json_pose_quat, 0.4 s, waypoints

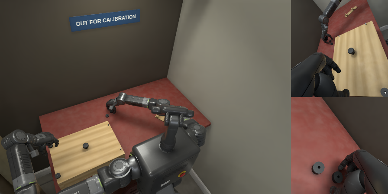R 649 26 867, -1 -1 -100, 90 43 -1, 27, tips 15 17 124, 15 76 125, 6 43 75, -10 40 66, -22 39 59. L 337 479 1102, 0 0 -100, -41 91 0, 28, tips 15 -17 124, 15 -77 126, 7 -43 74, -10 -40 66, -22 -39 60. Base. Camera -318 369 2026, 59 -41 -69, -49 -87 9
{"right": {"position": [0.649, 0.026, 0.867], "rotation": [0.001, -0.535, -0.845, 0.004], "gripper": 0.027, "thumb": [0.015, 0.017, 0.124], "index": [0.015, 0.076, 0.125], "middle": [0.006, 0.043, 0.075], "ring": [-0.010, 0.040, 0.066], "little": [-0.022, 0.039, 0.059]}, "left": {"position": [0.337, 0.479, 1.102], "rotation": [0.002, 0.211, -0.978, -0.001], "gripper": 0.028, "thumb": [0.015, -0.017, 0.124], "index": [0.015, -0.077, 0.126], "middle": [0.007, -0.043, 0.074], "ring": [-0.010, -0.040, 0.066], "little": [-0.022, -0.039, 0.060]}, "base": [0.000, 0.000, 0.000]}

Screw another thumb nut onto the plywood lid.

{"right": {"rotation": [-0.001, -0.539, -0.843, -0.001], "gripper": 0.011, "thumb": [0.015, 0.030, 0.124], "index": [0.015, 0.064, 0.125], "middle": [0.006, 0.044, 0.074], "little": [-0.021, 0.039, 0.059]}, "left": {"gripper": 0.029, "thumb": [0.016, -0.017, 0.124], "little": [-0.022, -0.040, 0.059]}}
